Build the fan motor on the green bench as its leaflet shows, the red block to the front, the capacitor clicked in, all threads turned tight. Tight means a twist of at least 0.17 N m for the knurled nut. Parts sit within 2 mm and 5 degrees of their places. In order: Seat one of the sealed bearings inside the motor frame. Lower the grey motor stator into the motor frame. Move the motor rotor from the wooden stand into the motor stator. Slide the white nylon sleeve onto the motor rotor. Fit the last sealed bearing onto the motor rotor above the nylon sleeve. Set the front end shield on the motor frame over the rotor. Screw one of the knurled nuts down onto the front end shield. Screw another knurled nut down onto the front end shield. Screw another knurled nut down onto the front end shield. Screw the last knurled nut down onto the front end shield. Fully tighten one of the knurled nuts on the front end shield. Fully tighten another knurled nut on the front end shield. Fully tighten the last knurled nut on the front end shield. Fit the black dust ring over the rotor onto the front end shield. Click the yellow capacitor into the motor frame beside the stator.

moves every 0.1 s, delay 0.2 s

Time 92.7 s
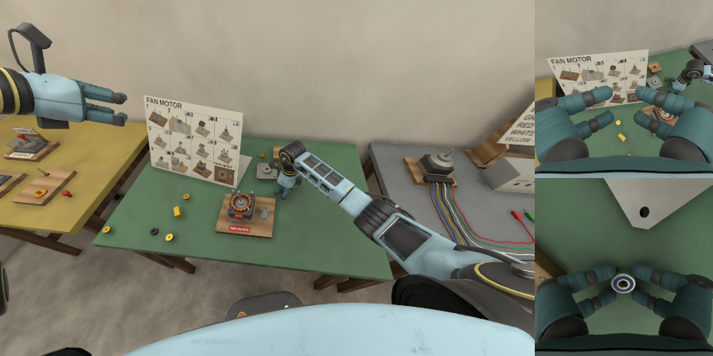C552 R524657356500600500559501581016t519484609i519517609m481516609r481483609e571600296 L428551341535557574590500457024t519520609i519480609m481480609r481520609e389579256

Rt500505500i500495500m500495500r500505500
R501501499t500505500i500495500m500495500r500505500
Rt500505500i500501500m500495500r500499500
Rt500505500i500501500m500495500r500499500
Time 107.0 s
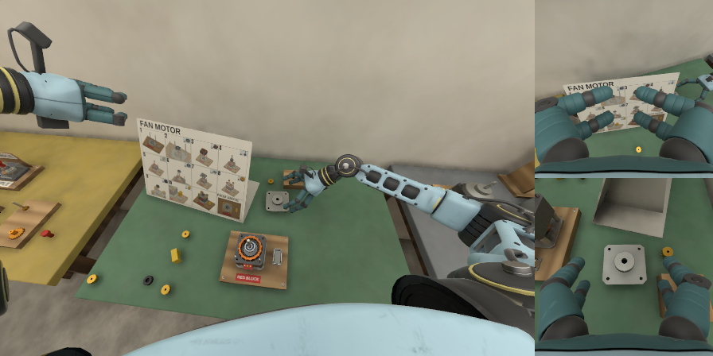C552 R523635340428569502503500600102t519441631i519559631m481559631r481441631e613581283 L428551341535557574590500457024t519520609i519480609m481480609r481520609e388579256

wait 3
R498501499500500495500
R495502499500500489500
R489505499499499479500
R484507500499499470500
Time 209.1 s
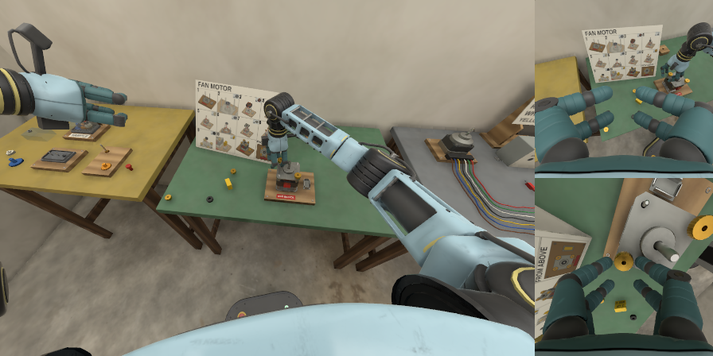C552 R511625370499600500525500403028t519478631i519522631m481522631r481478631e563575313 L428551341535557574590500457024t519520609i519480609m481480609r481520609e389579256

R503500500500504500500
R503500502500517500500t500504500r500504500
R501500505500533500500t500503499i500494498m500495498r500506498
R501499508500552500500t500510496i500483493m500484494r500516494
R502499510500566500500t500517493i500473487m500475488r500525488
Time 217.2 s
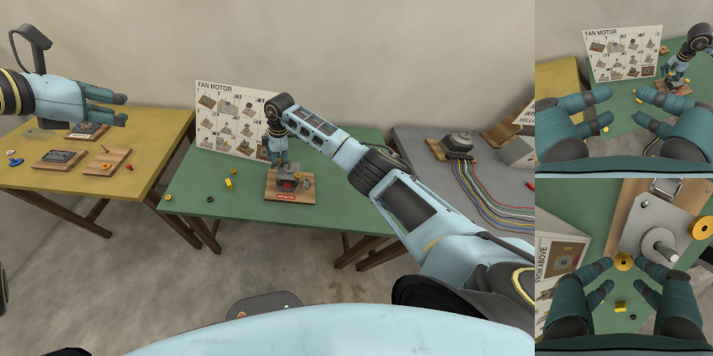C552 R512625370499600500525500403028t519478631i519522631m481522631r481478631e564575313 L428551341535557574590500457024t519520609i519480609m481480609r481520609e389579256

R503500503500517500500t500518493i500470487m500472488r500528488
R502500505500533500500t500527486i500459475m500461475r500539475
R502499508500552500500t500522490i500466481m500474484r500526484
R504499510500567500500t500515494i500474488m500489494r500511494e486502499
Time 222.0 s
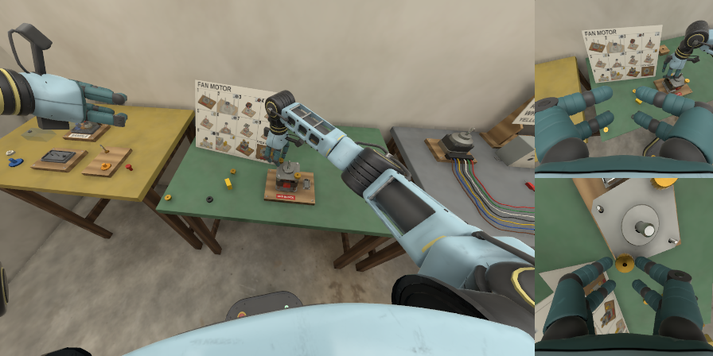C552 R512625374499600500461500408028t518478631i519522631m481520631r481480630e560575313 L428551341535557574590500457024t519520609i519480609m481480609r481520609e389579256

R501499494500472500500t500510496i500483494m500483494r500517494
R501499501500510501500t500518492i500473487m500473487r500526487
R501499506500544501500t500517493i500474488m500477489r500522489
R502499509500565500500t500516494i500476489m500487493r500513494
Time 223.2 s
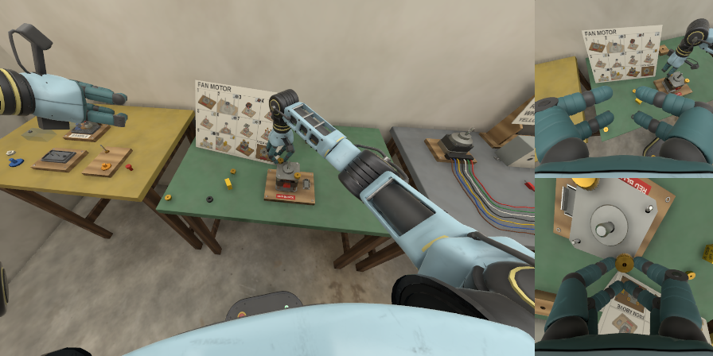C552 R516625376499600500400499491020t518482631i519519631m481508628r481491628e559577313 L428551341535557574590500457024t519520609i519480609m481480609r481520609e389579256

R506500499500528500500t500501500i500499500m500499500r500501500
R500500500500490500500t500500499i500501500m500498499r500502499
R495500501501456500500t500497500i500503500m500500499r500500499
R491499500501438500500t500496499i500504499m500503499r500497499
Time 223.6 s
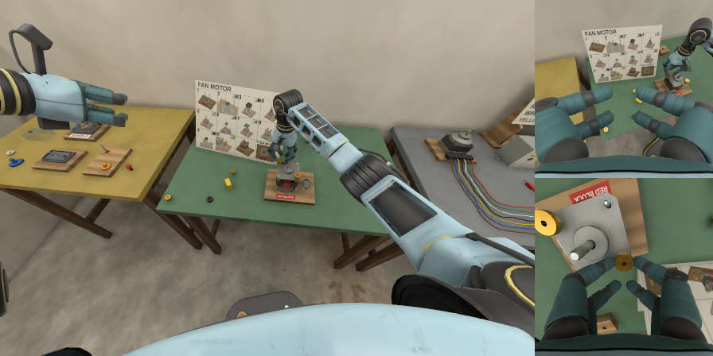C552 R518625376499600500406499533022t518482631i519520631m481510629r481489629e560578312 L428551341535557574590500457024t519520609i519480609m481480609r481520609e389579256

R492499499501441500500t500497500
R494499497500452500500t500499500i500501500m500508501r500493501
R495499497500464500500i500499500m500508502r500492502
R496499497500469500500m500508502r500493502
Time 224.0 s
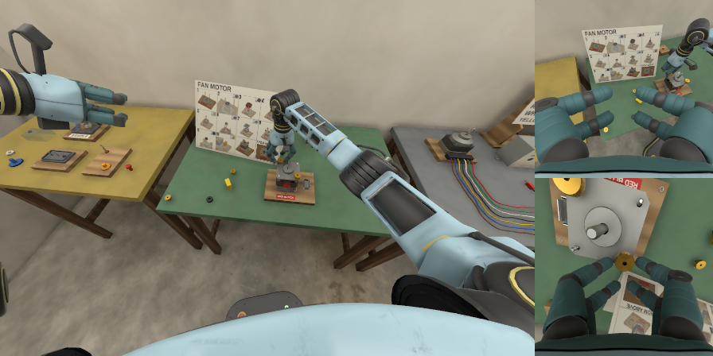C552 R515625376499600500402499479029t518478631i519523631m481512628r481487628e559576313 L428551341535557574590500457024t519520609i519480609m481480609r481520609e389579256

R497499497500472500500i500499500m500506502r500494502
R497499496501470500500
R496499494501457500500t500499500e500501500
R495499491501441500500e502501500
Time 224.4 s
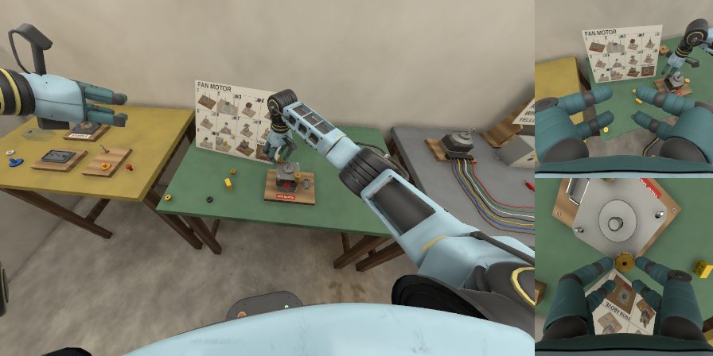C552 R514625376499600500415499447028t518478631i519522631m481520630r481480631e559575313 L428551341535557574590500457024t519520609i519480609m481480609r481520609e389579256

R495500488500428500500m500501500e504501500
R496500487500423500500
R499500488500430500500
R501499490500442500500
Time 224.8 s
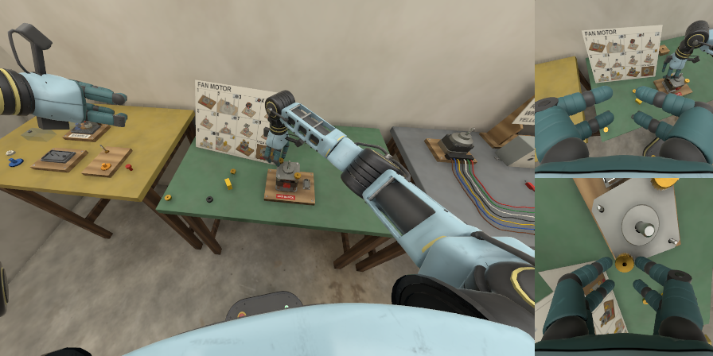C552 R512625373499600500471500404029t518477631i519522631m481522631r481478631e561575313 L428551341535557574590500457024t519520609i519480609m481480609r481520609e389579256

R501499493500461500500
hold
R502499497500491500500
hold
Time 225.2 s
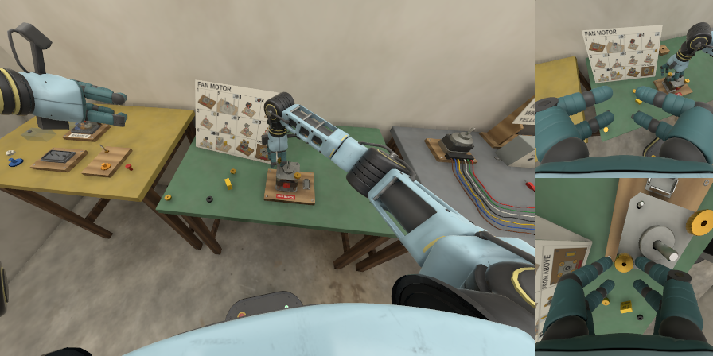C552 R511625371499600500520500402029t518477631i519522631m481522631r481478631e563575313 L428551341535557574590500457024t519520609i519480609m481480609r481520609e389579256

hold
hold
R504500500500501500500t500505500i500495500m500496500r500504500
R504500500500504500500
R503500503500517500500m500496500r500504500
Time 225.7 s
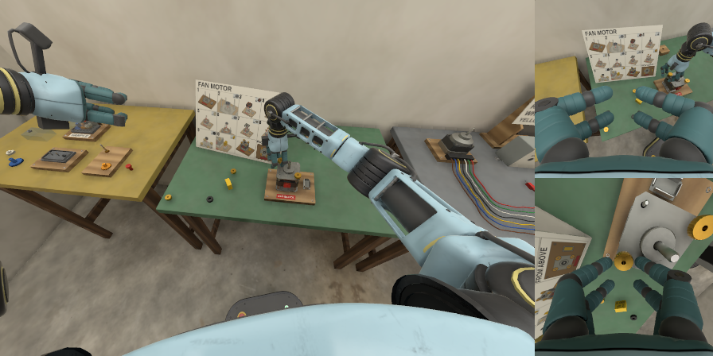C552 R512625370499600500525500403028t518477631i519522631m481522631r481478631e564575313 L428551341535557574590500457024t519520609i519480609m481480609r481520609e389579256

R502500505500532500500t500506498i500489497m500490497r500511497
R501500507500551500500t500513494i500479491m500480491r500520491
R502499509500566500500t500516493i500474488m500477489r500524489
R504499510500575500500t500514494i500476488m500484492r500516491
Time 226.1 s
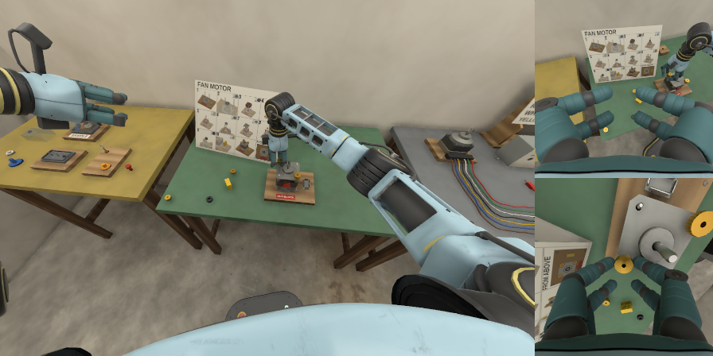C552 R512625371499600500511500401021t518481631i519519631m481517631r481483631e562575313 L428551341535557574590500457024t519520609i519480609m481480609r481520609e388579256

R507499510500580500500t500514495i500476489m500489495r500511495
R509499509500581500500t500512496i500478491m500491497r500509497e491503498
R511499507500582500500t500511497i500480492m500493498r500507498e493505498
R513499505500582500500t500509497i500482493m500495498r500505498
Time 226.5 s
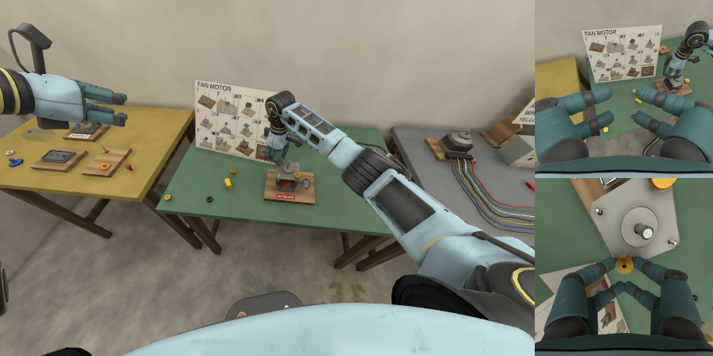C552 R513625375499600500432499426018t518484630i519518631m481506626r481495626e559575313 L428551341535557574590500457024t519520609i519480609m481480609r481520609e389579256

R514499503500581500500t500507498i500485495m500499500r500501499
R513499501500574500500t500505499i500489497m500502501r500498501
R511499499500560500500t500503500i500493498m500502501
R506499500500525500500t500501500i500497499m500500499r500501500
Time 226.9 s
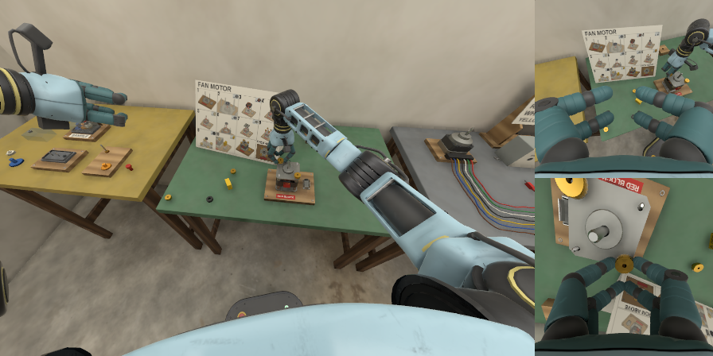C552 R517625376499600500400499504019t518483630i519518631m481507627r481494628e559578312 L428551341535557574590500457024t519520609i519480609m481480609r481520609e389579256

R501500501500488500500t500500499i500501499m500500499r500500499
R495500502500455500500t500498499i500503499m500502499r500498499
R492500501501437500500t500496499i500504500m500503500r500496500
R492499499501440500500
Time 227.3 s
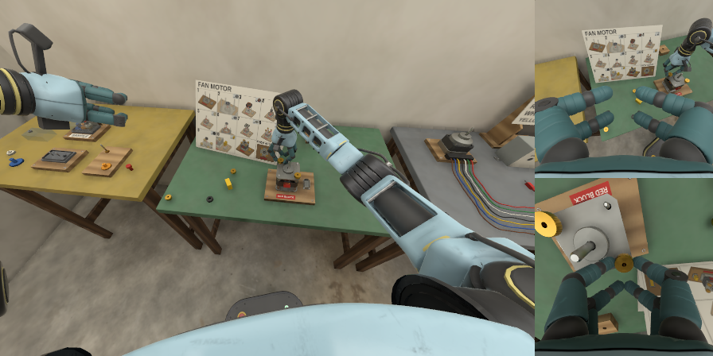C552 R518625376499600500406499534022t519482631i519520631m481508627r481493628e560579312 L428551341535557574590500457024t519520609i519480609m481480609r481520609e389579256

R494499497501452500500t500499500i500501500m500506501r500493501
R495498497500463500500m500508502r500491502
R496499497500469500500t500500501m500509503r500491503
R497499497500472501500m500508503r500493502
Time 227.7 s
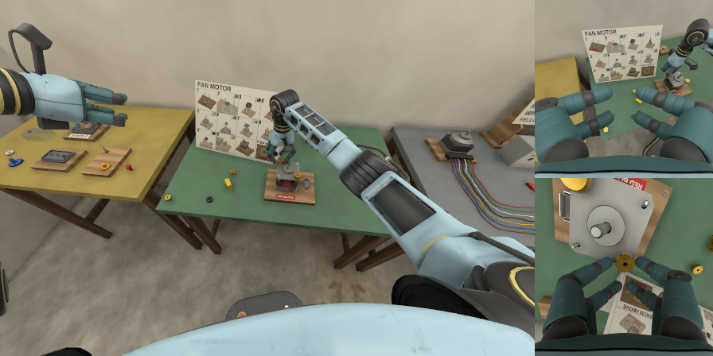C552 R515625376499600500403499474029t519478630i519523631m481511628r481489628e559576313 L428551341535557574590500457024t519520609i519480609m481480609r481520609e389579256

R497500496500470500500r500495502
R496499494500457500500
R495499491501441500500e501500501
R495499489501428500500m500501500e504501500
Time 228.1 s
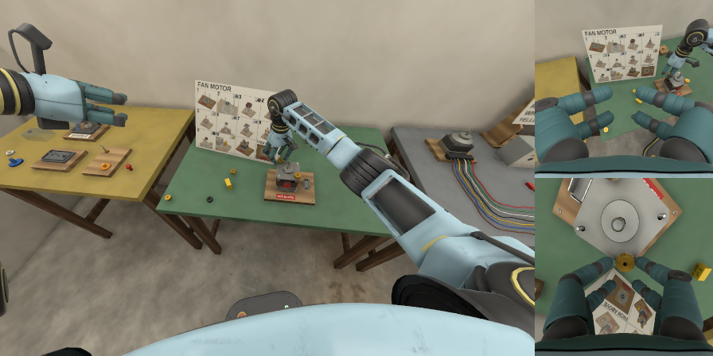C552 R514625376499600500417499444028t519478631i519522631m481520631r481480630e559575313 L428551341535557574590500457024t519520609i519480609m481480609r481520609e389579256

R496499487501423500500t500505500i500496500m500496500r500504500
R499500487500426500500
R501500489500437500500t500504500i500496500
R501500494500472500500t500504499i500493498m500494498r500507498
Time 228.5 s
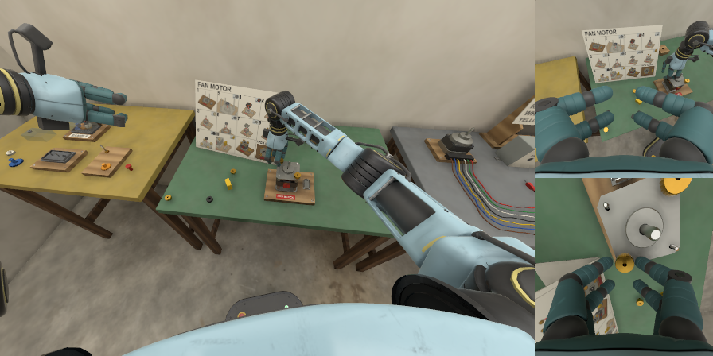C552 R512625373499600501471500404027t519479631i519522631m481521631r481479631e561575313 L428551341535557574590500457024t519520609i519480609m481480609r481520609e389579256

R501499500500510501500t500512495i500482493m500483493r500518492
R501499506499544501500t500517492i500475488m500476488r500524488
R502499509499565500500t500511496i500485494m500489495r500511495
R504499510499576500500t500507497i500489496m500499500r500500501
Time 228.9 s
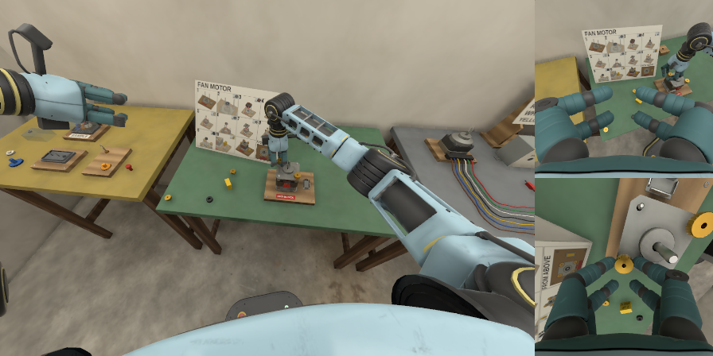C552 R512625371499600501514501401020t519482631i519518631m481513629r481487629e563575313 L428551341535557574590500457024t519520609i519480609m481480609r481520609e388579256

R506498510500580500500t500506498m500501501r500500501
R509499509500581500500i500488496e490503499
R511499507500582500500m500499500r500501499
R512499505500582500500t500505498i500488496m500500499r500500499
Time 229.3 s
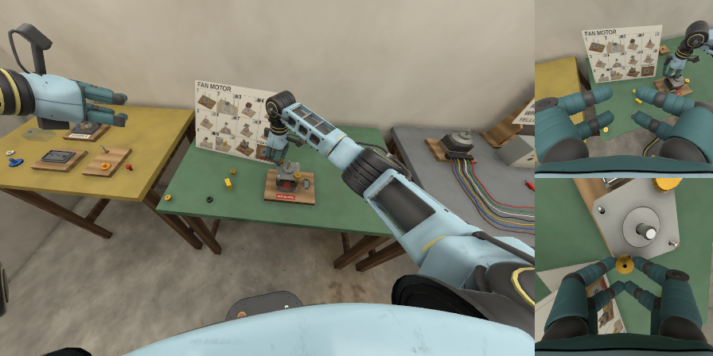C552 R513626375499600500435499424020t519483630i519519630m481507627r481493627e559575313 L428551341535557574590500457024t519520609i519480609m481480609r481520609e389579256

R513499502500581500500t500505499i500490497m500501500r500499500
R513499500500576500500t500504499r500498501
R512499499499564500500i500492497r500500501
R506499500500529500500t500502499i500497499m500499500r500501500
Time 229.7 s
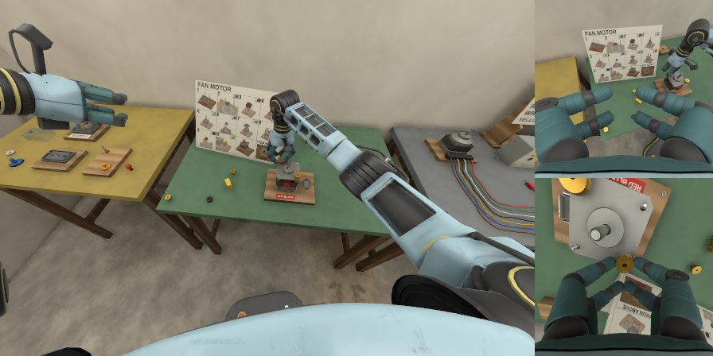C552 R516626376499600500400499490020t519483630i519519631m481508627r481493627e559577313 L428551341535557574590500457024t519520609i519480609m481480609r481520609e389579256

R501499501500490500500t500499500i500501500m500501500r500500499
R495499501501456500500t500497499i500504500m500503500r500497499
R492499500501437500500
R492499499501440500500t500498500r500497500
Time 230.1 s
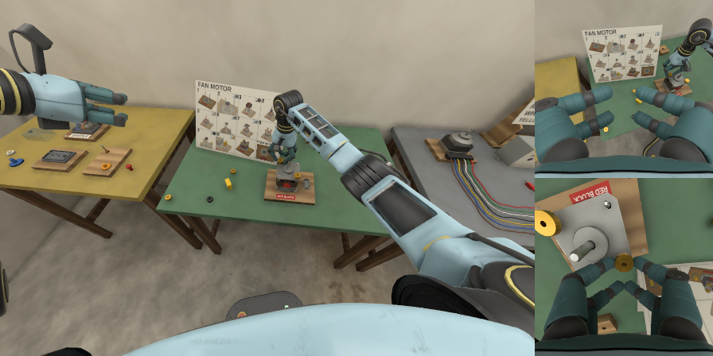C552 R518625376499600500406499533022t519482631i519520631m481508627r481493628e560579312 L428551341535557574590500457024t519520609i519480609m481480609r481520609e389579256

R494499498500452500500i500499500m500506502r500493502
R495499497500464500500i500499500m500508503r500491503
R496499497500470500500t500499501m500509503r500491503
R497499496500472500500
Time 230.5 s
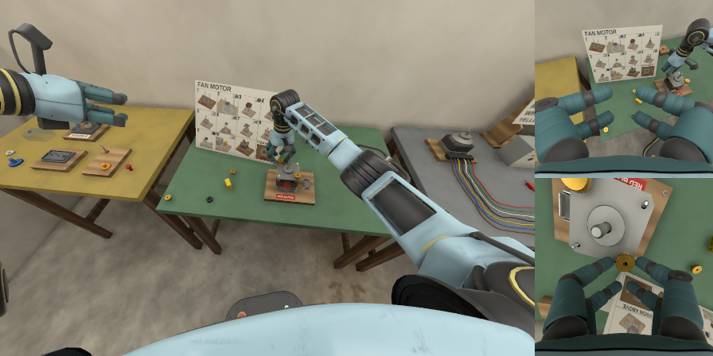C552 R515625376499600500404499474027t519479630i519523631m481512628r481489627e559576313 L428551341535557574590500457024t519520609i519480609m481480609r481520609e389579256

R497499496501470500500r500496501
R496499494501456500500e499501500
R495499492501441500500r500498501
R495500489500428500500
